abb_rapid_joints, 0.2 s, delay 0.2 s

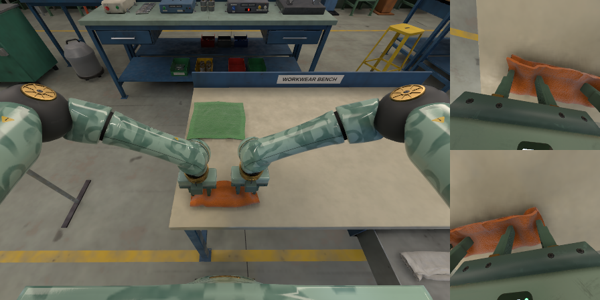R joints 89 16 -125 95 97 -62 101, 404 -74 841, 0 1 -100, 1 -100 -1, 45. L joints 90 16 -126 97 96 -64 104, 397 83 841, 0 2 -100, 0 -100 -2, 44. Torso joints 388. Base. Head 0 52. Camera 123 0 1418, 62 0 -78, 0 -100 0
T_ROB_R: MoveAbsJ [89.3,15.5,-125.4,94.9,97.1,-62.5,100.5], vmax, fine, tool0;
T_ROB_R: g_MoveTo 45.5;
T_ROB_L: MoveAbsJ [89.8,16.1,-126.2,97.1,95.9,-64.0,103.8], vmax, fine, tool0;
T_ROB_L: g_MoveTo 44.0;
Set_torso [387.8];
Set_base [0.0,0.0,0.0];
Set_head [-0.1,51.5];

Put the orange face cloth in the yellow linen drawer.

T_ROB_R: MoveAbsJ [89.0,14.8,-125.4,93.8,98.1,-63.0,100.1], vmax, fine, tool0;
T_ROB_R: g_MoveTo 39.8;
T_ROB_L: MoveAbsJ [89.3,15.8,-126.3,96.6,95.5,-63.8,103.8], vmax, fine, tool0;
T_ROB_L: g_MoveTo 41.0;
